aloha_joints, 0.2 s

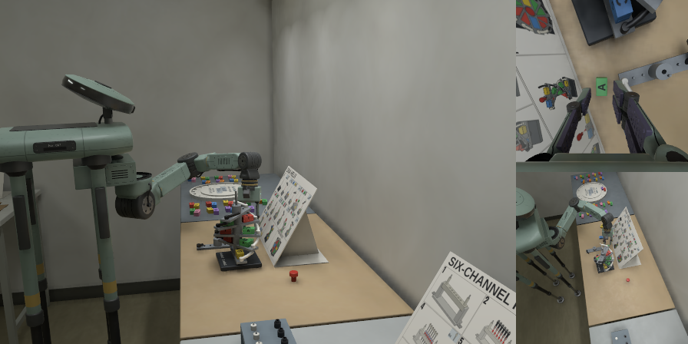R joints -46 102 76 114 67 92 49, 627 -128 929, -8 -13 -99, -86 50 0, 36. Torso joints 614. Base. Camera 38 -1697 1478, 36 91 -20, 93 -38 -2
[-0.801, 1.776, 1.328, 1.984, 1.165, 1.606, 0.859, 0.30, 0.614, 0.000, 0.000, 0.000]

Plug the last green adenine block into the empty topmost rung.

[-0.802, 1.775, 1.330, 1.985, 1.166, 1.603, 0.855, 0.30, 0.614, 0.000, 0.000, 0.000]
